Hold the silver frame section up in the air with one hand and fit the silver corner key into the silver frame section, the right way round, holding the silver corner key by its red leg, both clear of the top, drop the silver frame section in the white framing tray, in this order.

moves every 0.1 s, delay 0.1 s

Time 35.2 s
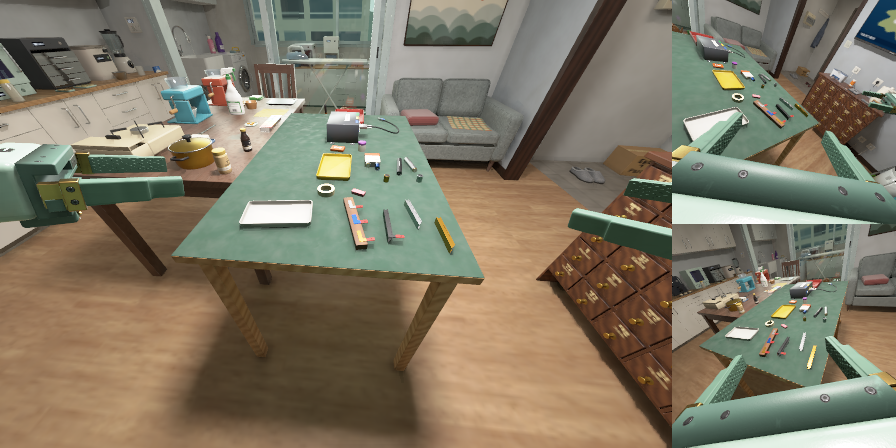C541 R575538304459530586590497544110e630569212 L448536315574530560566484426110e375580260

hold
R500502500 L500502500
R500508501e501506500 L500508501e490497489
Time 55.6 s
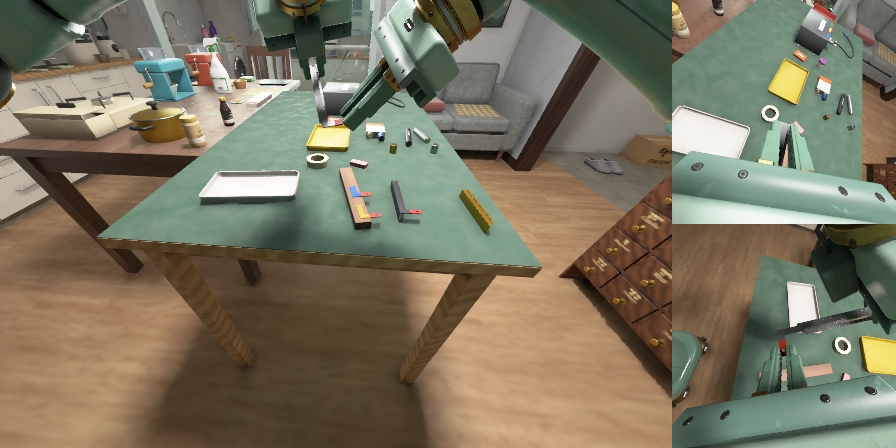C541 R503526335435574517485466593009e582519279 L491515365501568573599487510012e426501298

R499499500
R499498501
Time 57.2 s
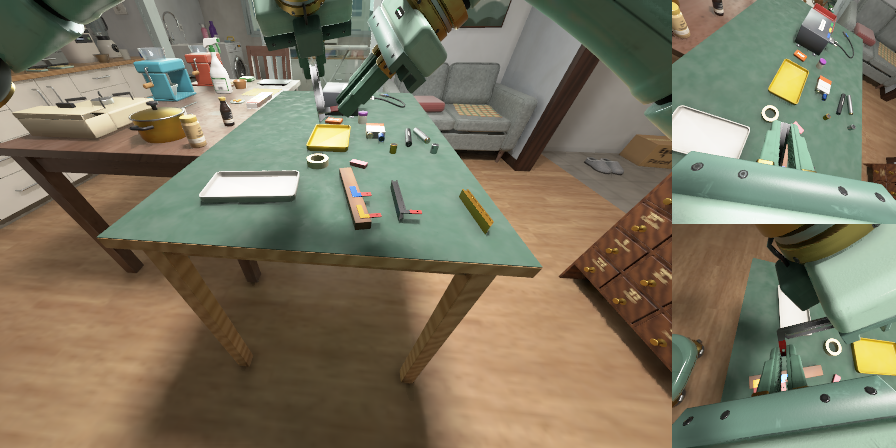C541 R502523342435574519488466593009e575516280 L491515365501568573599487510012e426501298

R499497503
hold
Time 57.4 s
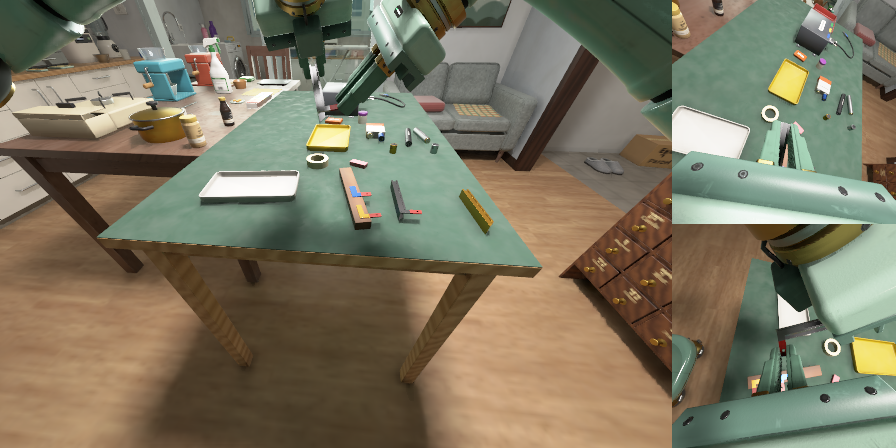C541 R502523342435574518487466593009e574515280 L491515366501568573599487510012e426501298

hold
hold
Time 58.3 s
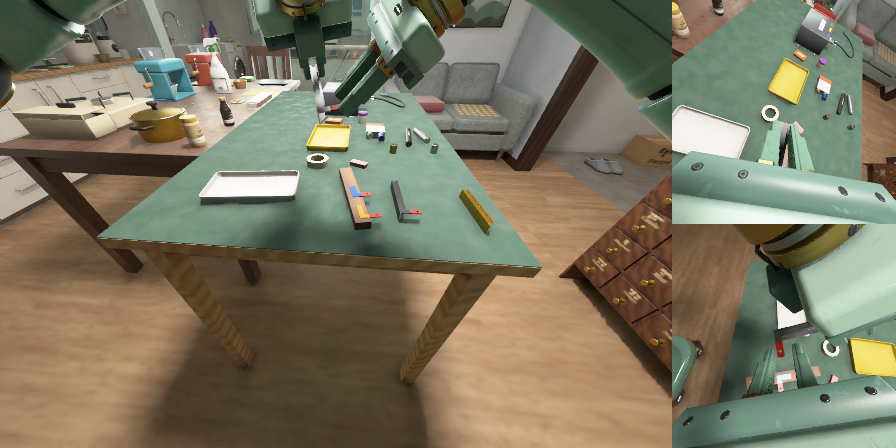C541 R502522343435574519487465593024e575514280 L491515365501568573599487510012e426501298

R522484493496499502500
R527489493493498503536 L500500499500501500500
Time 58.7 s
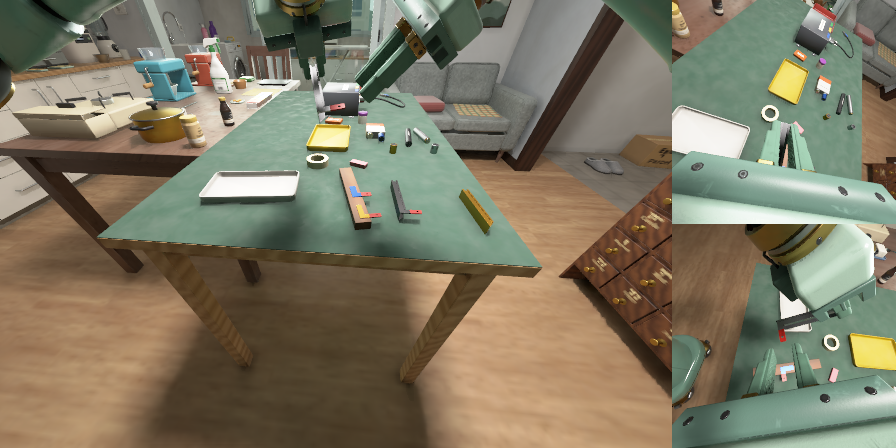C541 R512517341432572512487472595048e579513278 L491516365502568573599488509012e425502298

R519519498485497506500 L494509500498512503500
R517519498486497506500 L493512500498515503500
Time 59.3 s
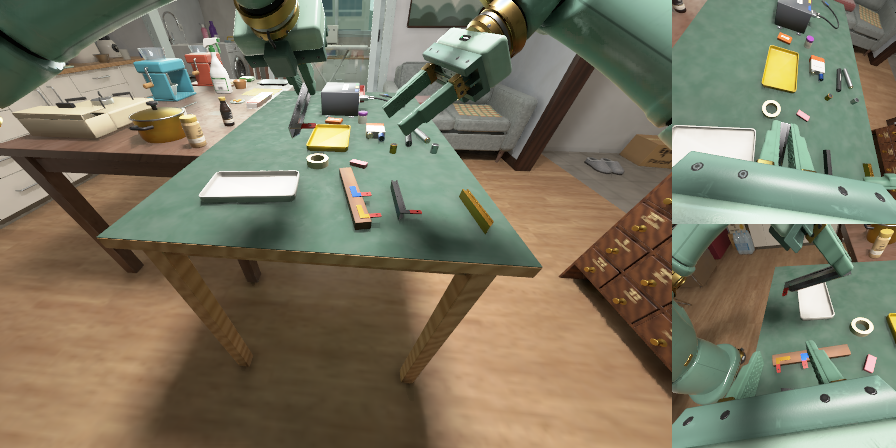C541 R522528340424565490484498599060e579520280 L486524365519572566597495478012e413510299

R502502499 L491515499497518504500
R500499499500500500500 L490514499498517504500
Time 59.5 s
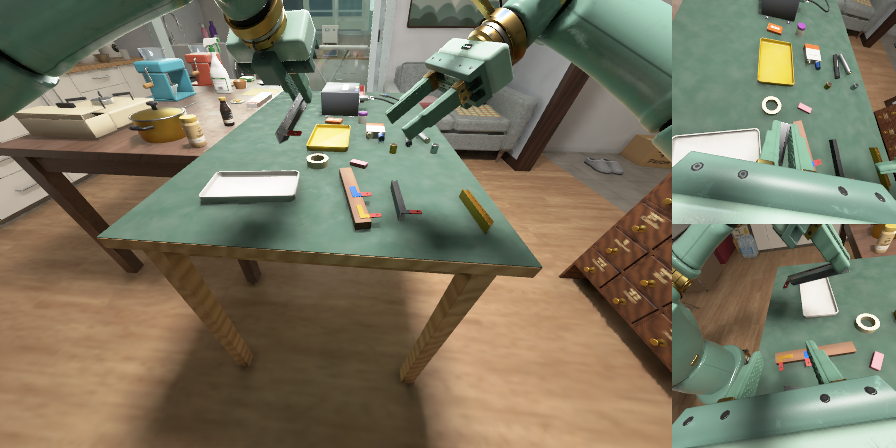C541 R523529340424564488484500599060e579520280 L484527365525575562594497465012e410513299

R500499499 L490514499498517504500
L491514499498518504500
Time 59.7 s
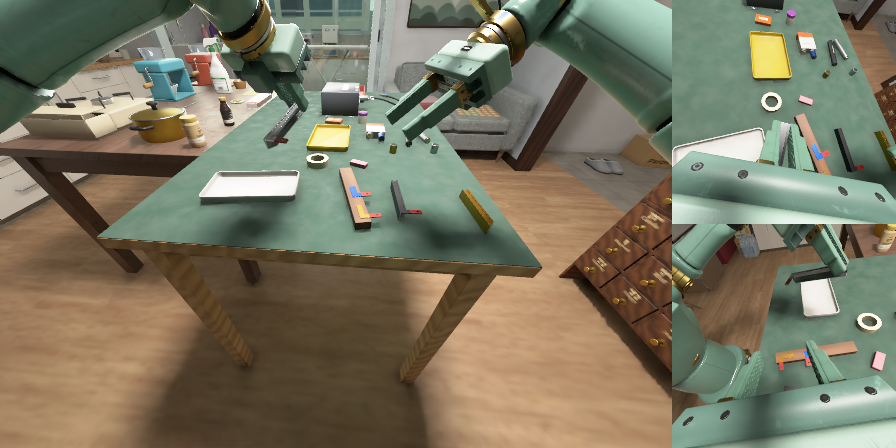C541 R523529340424564488484500599060e579520280 L482530365531576557588499453012e407516298

L491515499497518504500
L490514499497517504500
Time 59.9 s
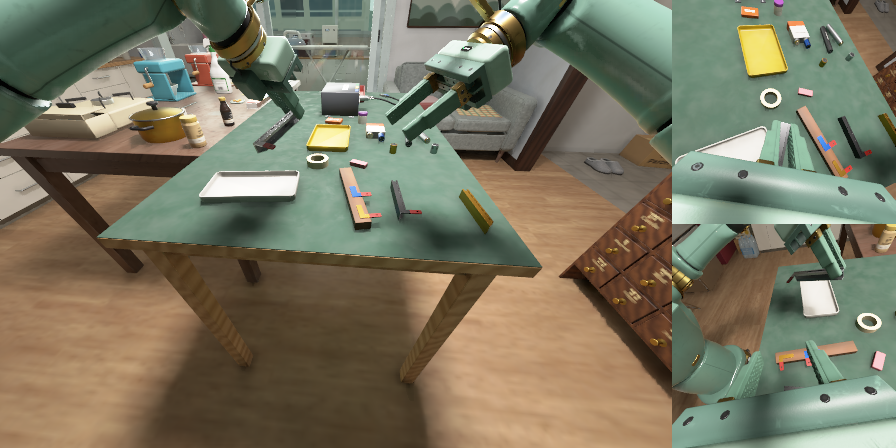C541 R523530340424564488484500599060e579520280 L480534365536579551581501441012e405518298

L490514498497517504500
L489514498498517504500
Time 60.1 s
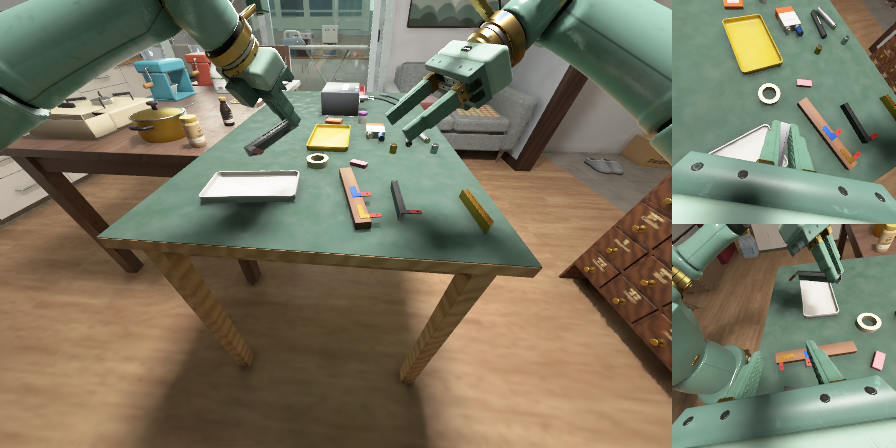C541 R523530340424564488484500599060e579520280 L478537365539581544573502432012e404520298

L489515498498518504500
L489514499498518504500
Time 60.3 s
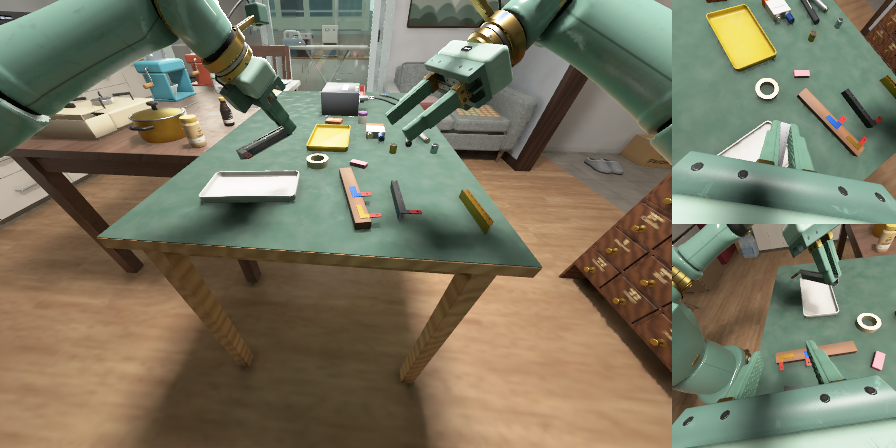C541 R523530340424564488484500599060e579520280 L476540365542583537563502423012e403521298

L489514499497517505500
L489515498497517505500
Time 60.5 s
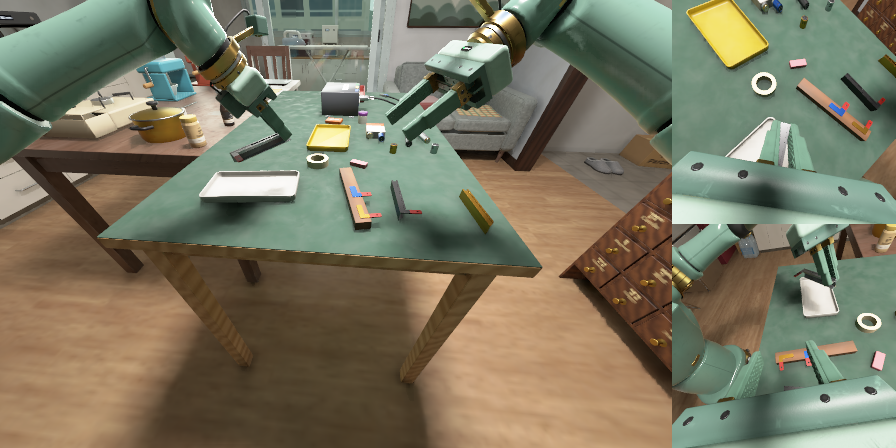C541 R523530340424564488484500599060e579520280 L474544365544585530552502415012e403522298

L490515498498518505500
L489515498498518504500
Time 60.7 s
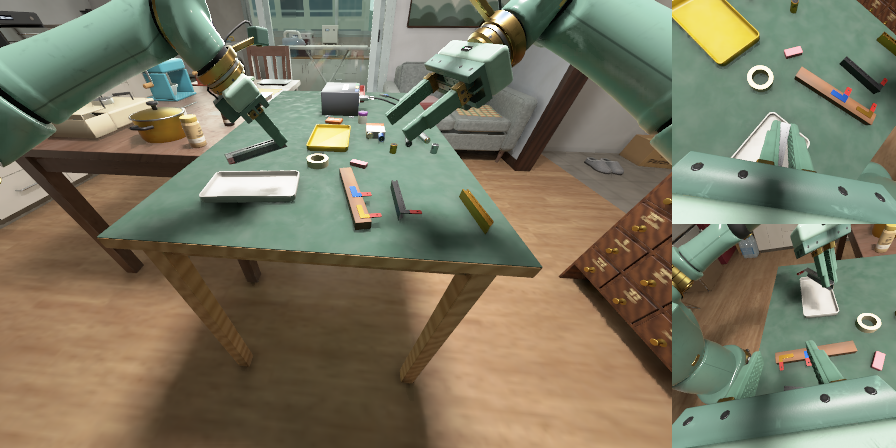C541 R523530340424564488484500599060e579520280 L471547365545587522541502409012e404523299

L489516498498517504500
L489519498498516504500
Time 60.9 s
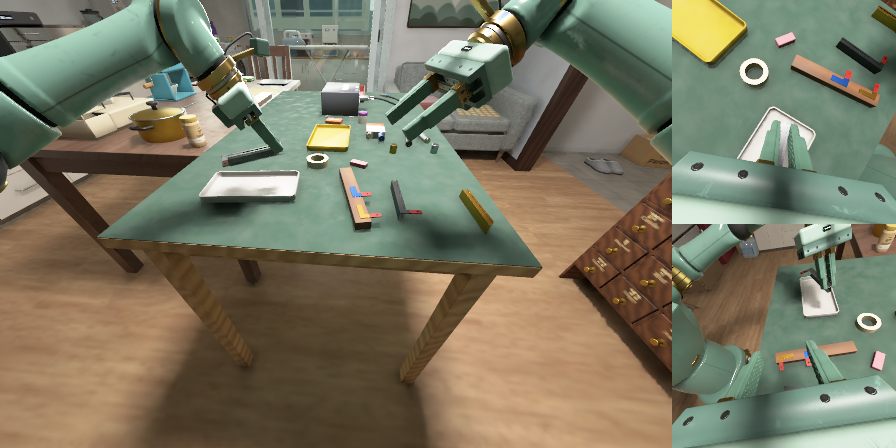C541 R523530340424564488484500599060e579520280 L469550364545588514528501404012e405523299

L491523499498514504500
L494523499499510503500
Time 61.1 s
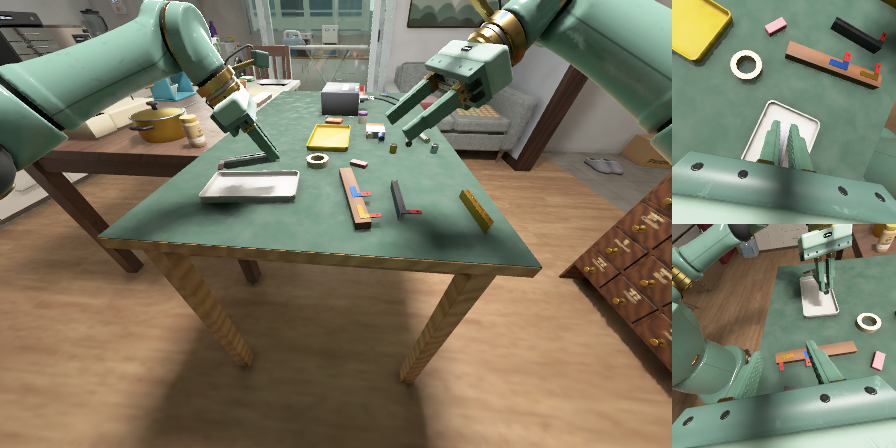C541 R523530340424564488484500599060e579520280 L467555364543590507517500401012e406524300

L497518499
L499510499
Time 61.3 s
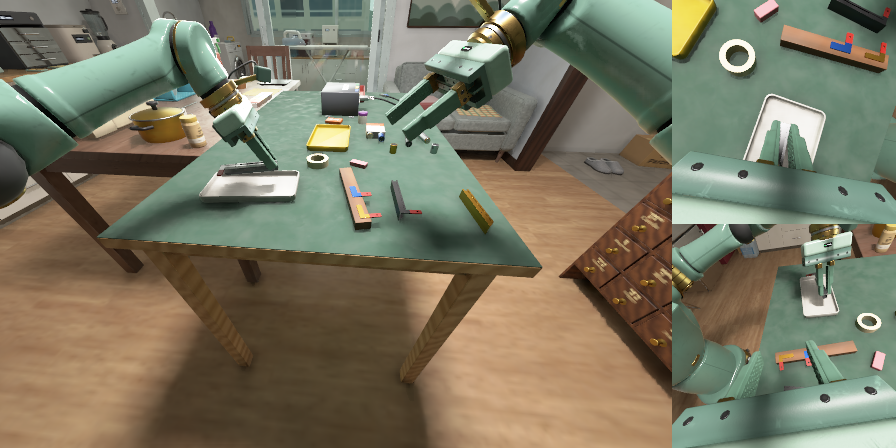C541 R523530340424564488484500599060e579520280 L466560364542591504510500401012e406526300

L500504499
hold
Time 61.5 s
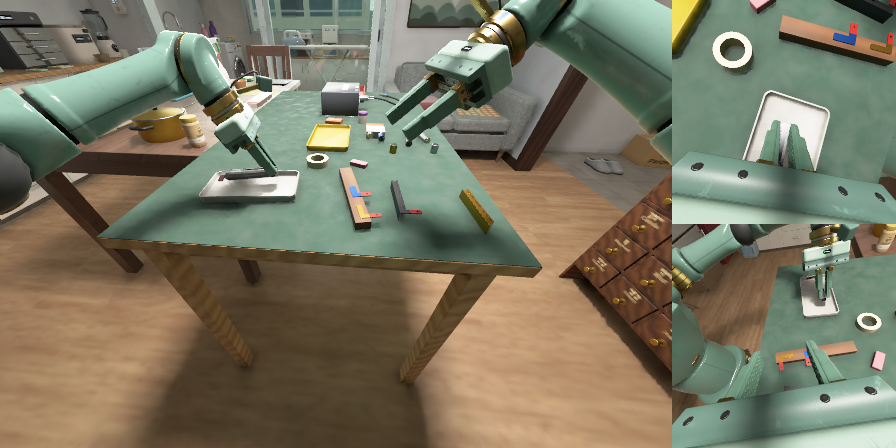C541 R523529340424564488484500599060e579520280 L466562364542591504510500401012e405527300

hold
L499502500
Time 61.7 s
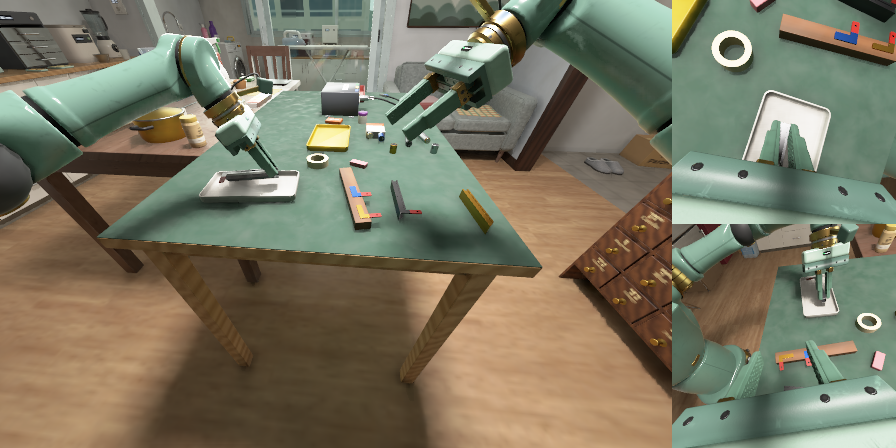C541 R523529340424564488484500599060e579520280 L466562364542591504510500401012e405527300

L498506502
L498508501
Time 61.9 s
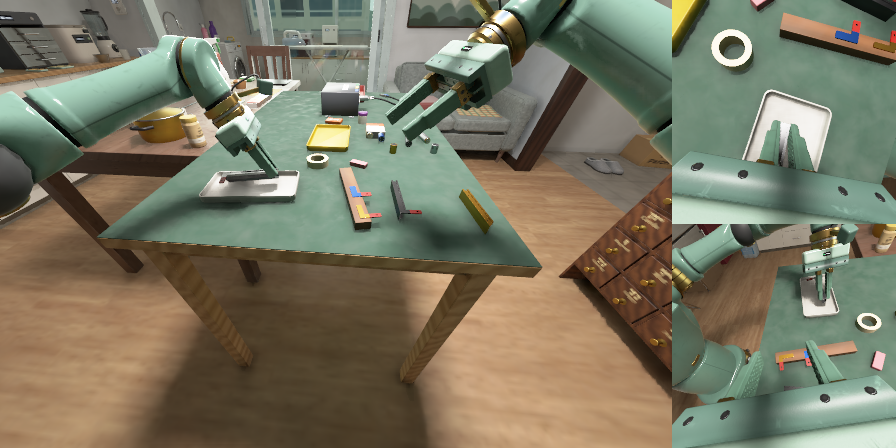C541 R523529340424564488484500599060e579520280 L465564365542591504510500401012e405528301

L499508500
L500507499
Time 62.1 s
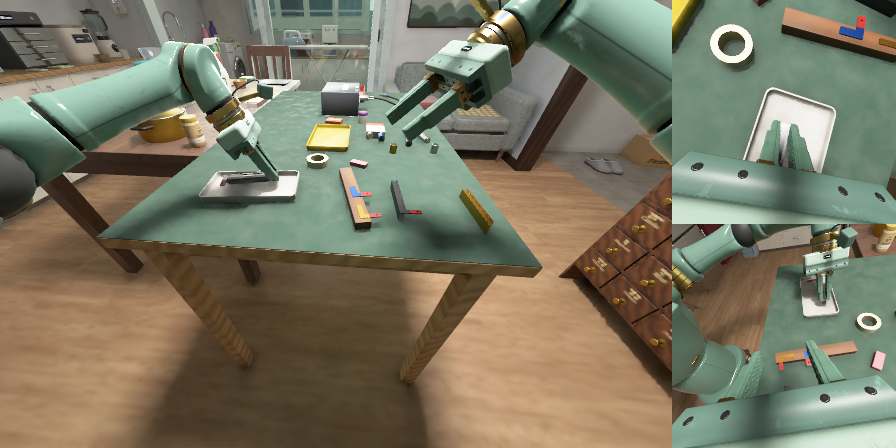C541 R523530340424564488484500599060e579520280 L465566365542591504510500401012e405529301

L500505499
L500503499
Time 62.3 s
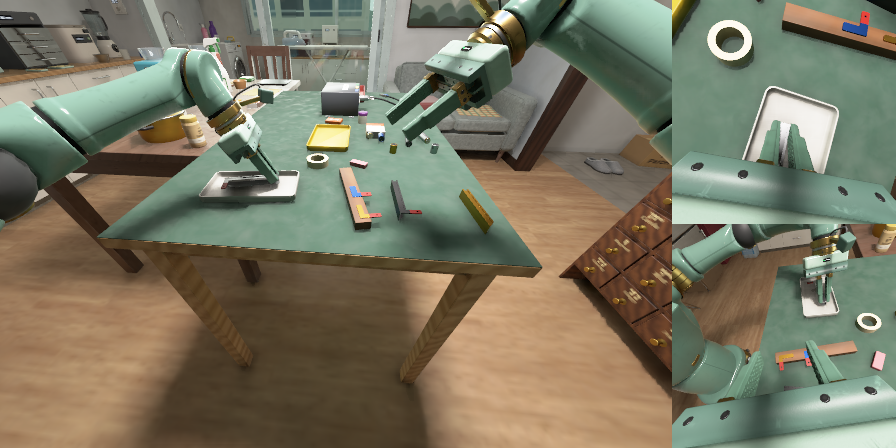C541 R523529340424564488484500599060e579520280 L465567365542591504510500401012e405529301

L500503500
L500503500
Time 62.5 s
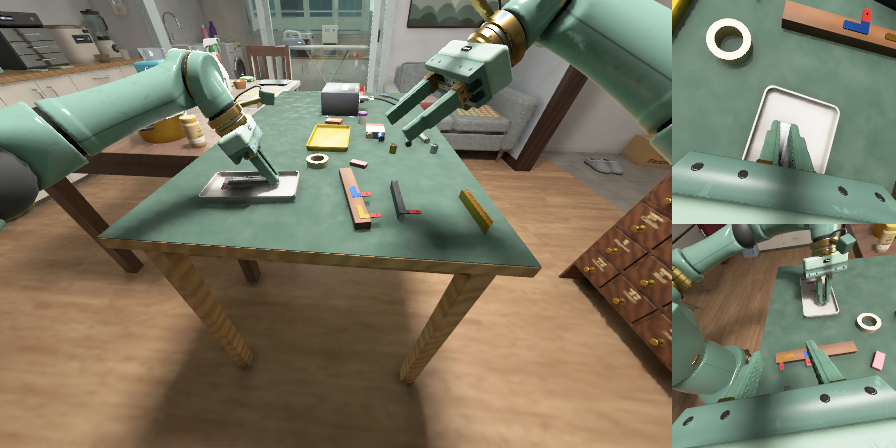C541 R523530340424564488484500599060e579520280 L465567365541591504510500401012e405529301

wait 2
L500499500500500500500
hold
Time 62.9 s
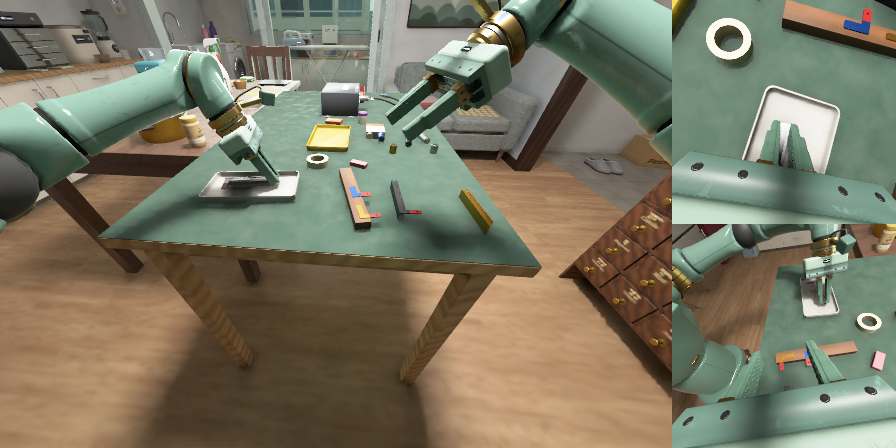C541 R523530340424564488484500599060e579520280 L465567365541591504510500401012e405529301

hold
hold
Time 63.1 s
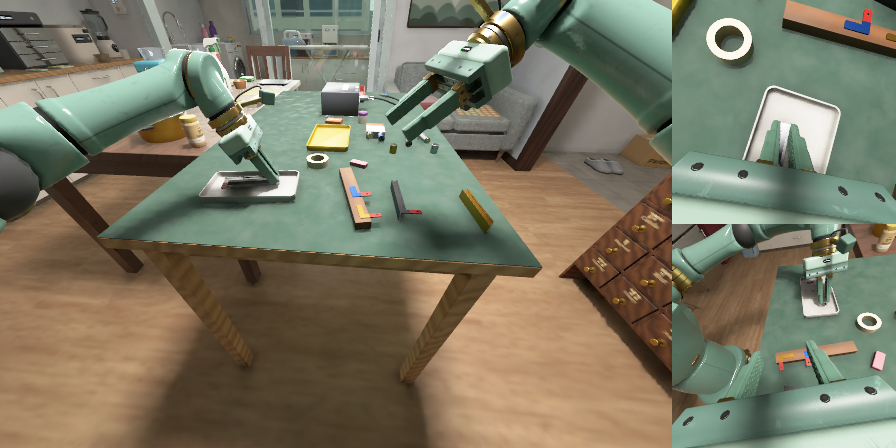C541 R523530340424564488484500599060e579520280 L465567365541591504510500401012e405529301

L500500499500500500516
hold
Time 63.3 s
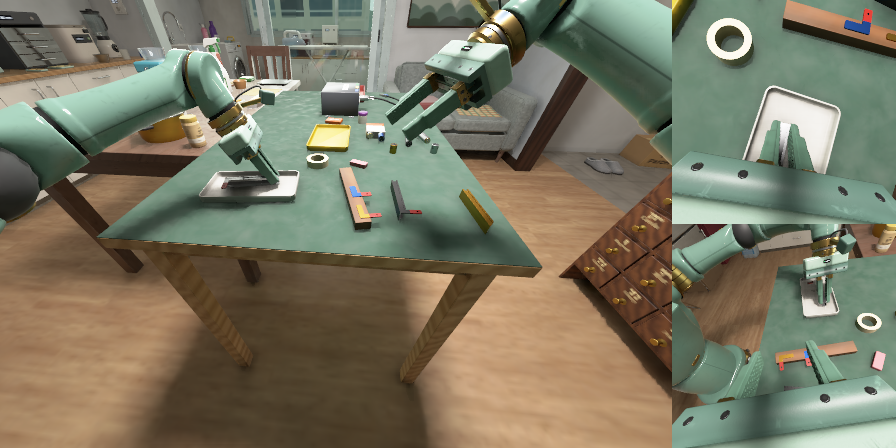C541 R523529340424564488484500599060e579520280 L465567365541591504510500401026e405529301

hold
hold
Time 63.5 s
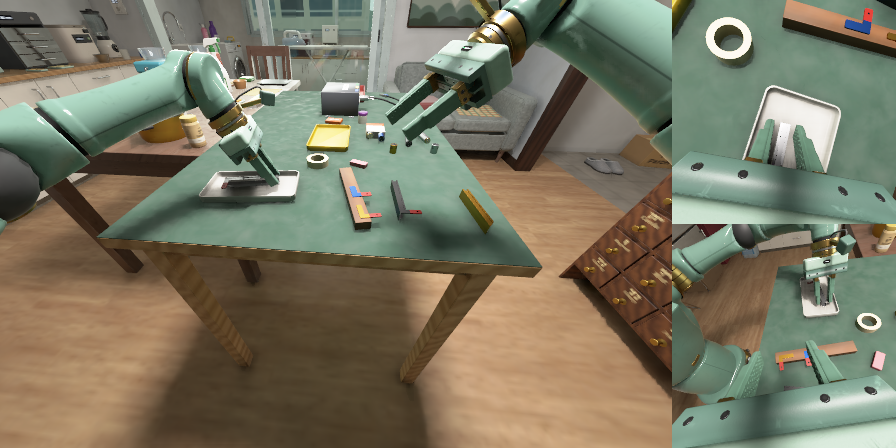C541 R523529340424564488484500599060e579520280 L465567365541591504510500401028e405529301

hold
L498495499
L496489498
L493477497500500498500
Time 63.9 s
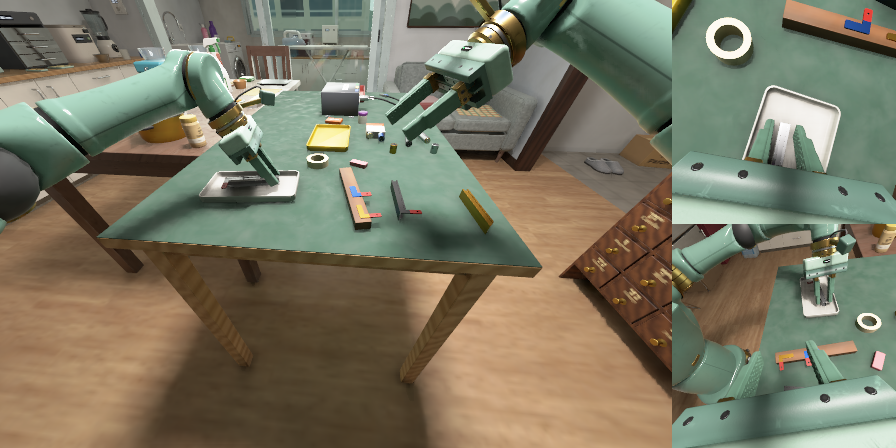C541 R523530340424564488484500599060e579520280 L465566365541591504510500401028e405528300

L489465495501499496532
L486460491501498492500
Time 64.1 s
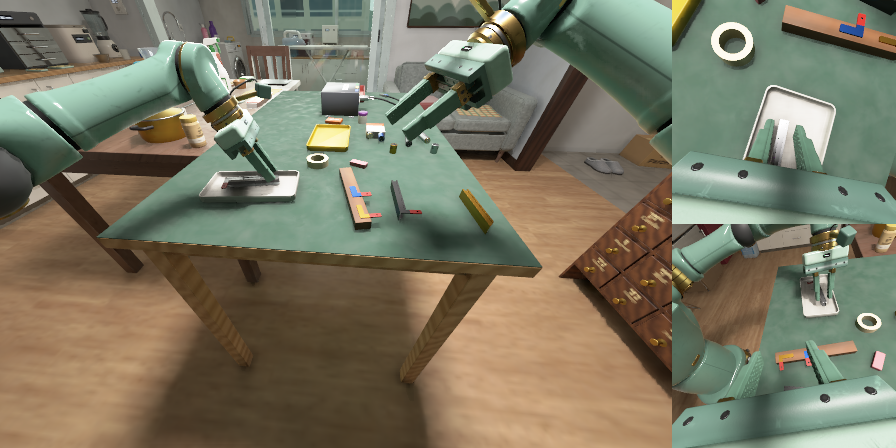C541 R523529340424564488484500599060e579520280 L463561364543590504511500401028e403526299

L485460487502497487500
L486464485502497484500
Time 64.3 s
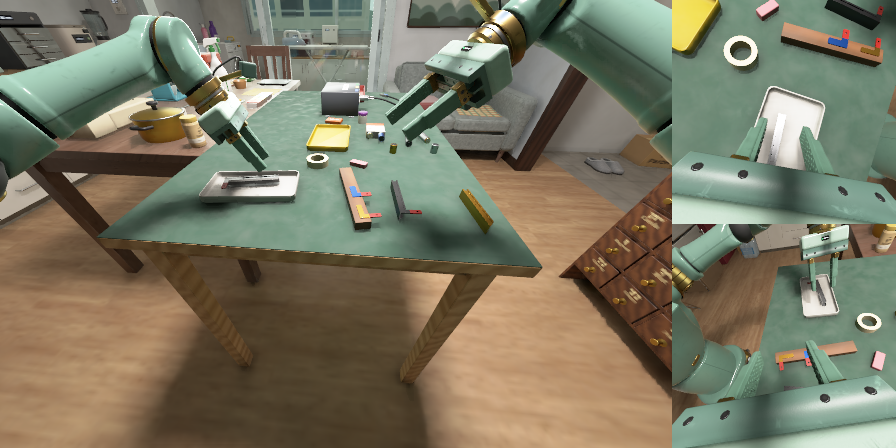C541 R523529340424564488484500599060e579520280 L460552362549587506513500401060e398525296

L487467484502497483500
L488471485502497485500
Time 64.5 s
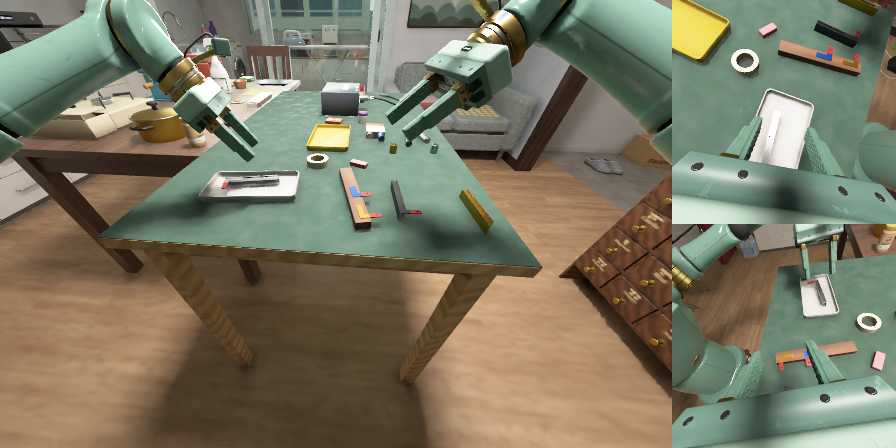C541 R523530340424564488484500599060e580520280 L457545359559580509515500401060e392526292

L489475487502497486500
L492482491502498489500
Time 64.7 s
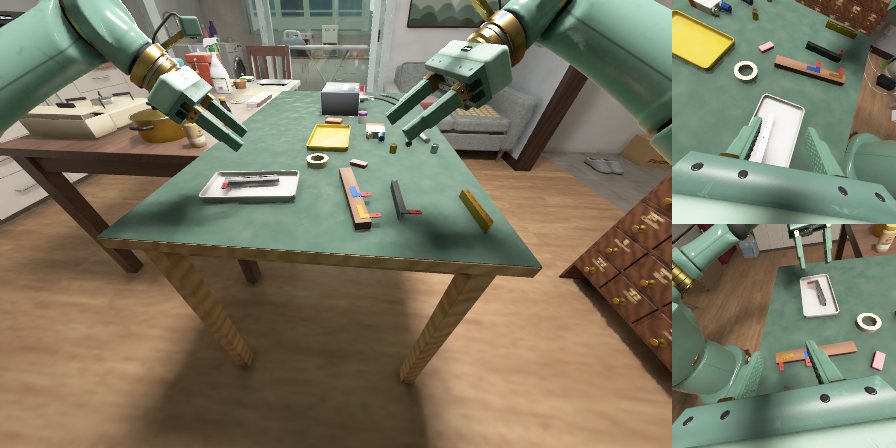C541 R523529340424564488484500599060e579520280 L455539356567573512518500402060e387528289

L495488494501499493500
L497494496
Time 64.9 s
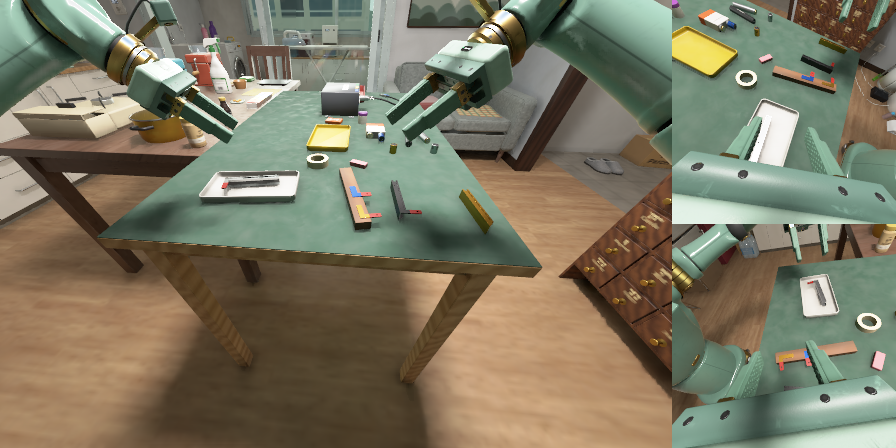C541 R523529340424564488484500599060e580520280 L453536355572568514519500402060e385529287

L499497498
L500499499
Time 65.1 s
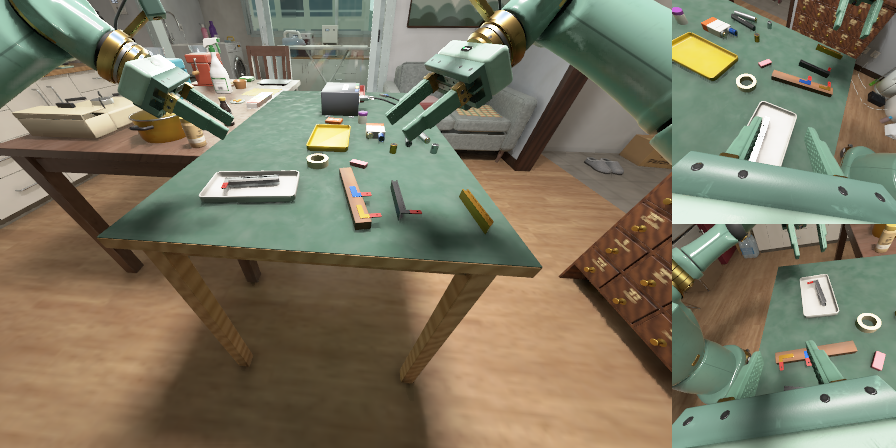C541 R523529340424564488484500599060e579520280 L452535354573567514519500402060e384529287

hold
hold
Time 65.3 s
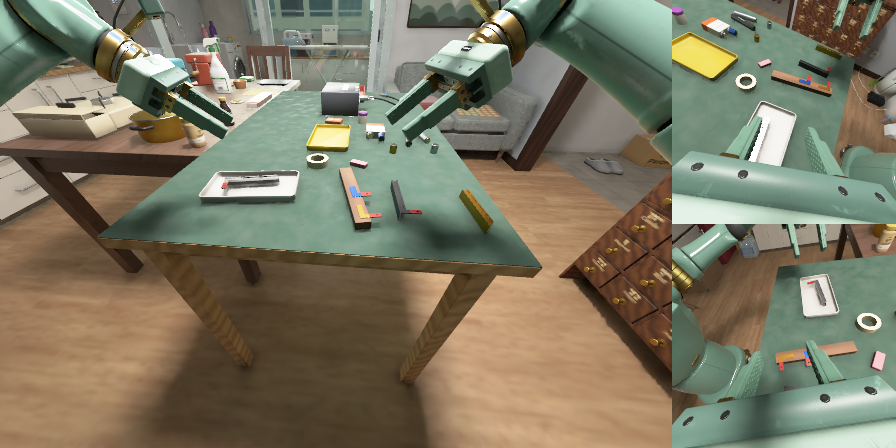C541 R523530340424564488484500599060e579520280 L453535354573567514519500402060e384529287

hold
hold
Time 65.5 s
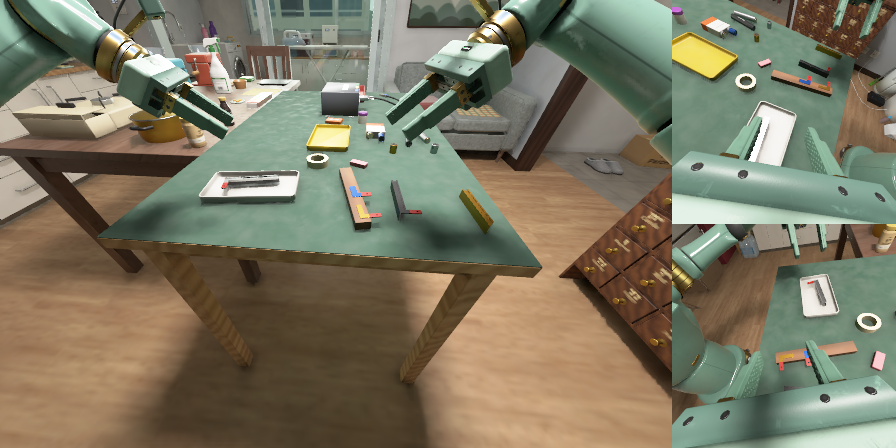C541 R523529340424564488484500599060e579520280 L453535354573567514519500402060e384529287

hold
hold
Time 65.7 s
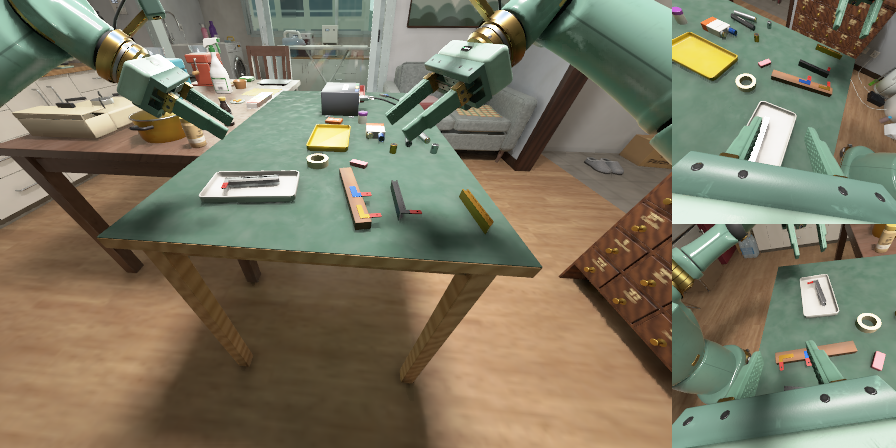C541 R523529340424564488484500599060e579520280 L453535354573567514519500402060e384529287

hold
hold
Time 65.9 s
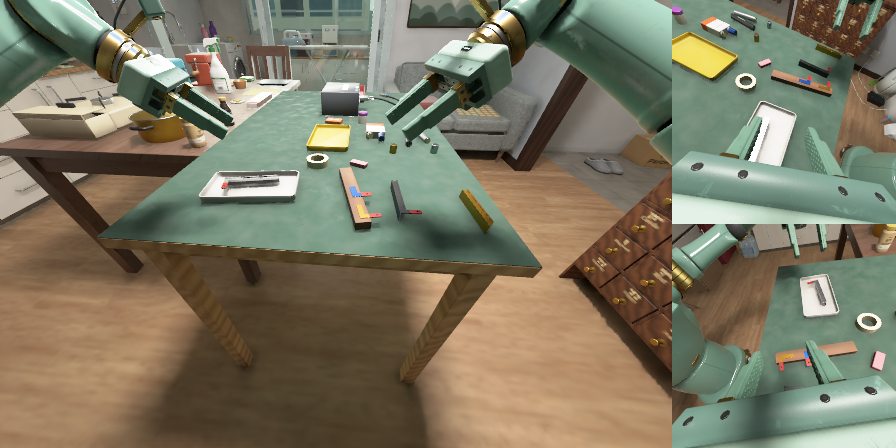C541 R523529340424564488484500599060e579520280 L453535354573567514519500402060e384529287

done
